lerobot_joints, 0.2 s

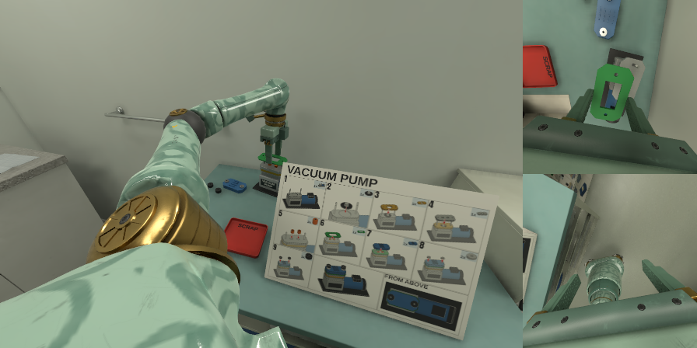R joints 118 39 -103 112 -108 101 -142, 448 -157 1024, 0 0 -100, 0 -100 0, 110. L joints 123 86 -106 75 130 -121 -24, 400 638 1023, 1 2 -100, 81 59 2, 58. Torso joints 299. Base. Head 67 33. Camera 117 82 1354, 33 77 -55, 92 -39 0
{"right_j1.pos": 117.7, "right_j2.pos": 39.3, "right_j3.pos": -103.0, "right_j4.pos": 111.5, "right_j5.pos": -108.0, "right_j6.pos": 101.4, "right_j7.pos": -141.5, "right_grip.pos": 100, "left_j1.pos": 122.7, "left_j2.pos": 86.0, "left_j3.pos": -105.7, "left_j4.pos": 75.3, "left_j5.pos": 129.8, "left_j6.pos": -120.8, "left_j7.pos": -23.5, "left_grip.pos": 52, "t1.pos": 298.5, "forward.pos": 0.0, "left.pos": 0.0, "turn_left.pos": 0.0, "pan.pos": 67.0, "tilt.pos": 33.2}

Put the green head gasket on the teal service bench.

{"right_j1.pos": 117.7, "right_j2.pos": 39.3, "right_j3.pos": -103.0, "right_j4.pos": 111.5, "right_j5.pos": -108.0, "right_j6.pos": 101.3, "right_j7.pos": -141.5, "right_grip.pos": 100, "left_j1.pos": 120.9, "left_j2.pos": 91.8, "left_j3.pos": -106.0, "left_j4.pos": 88.4, "left_j5.pos": 128.3, "left_j6.pos": -118.1, "left_j7.pos": -16.8, "left_grip.pos": 45, "t1.pos": 298.5, "forward.pos": 0.0, "left.pos": 0.1, "turn_left.pos": 0.0, "pan.pos": 67.0, "tilt.pos": 33.2}
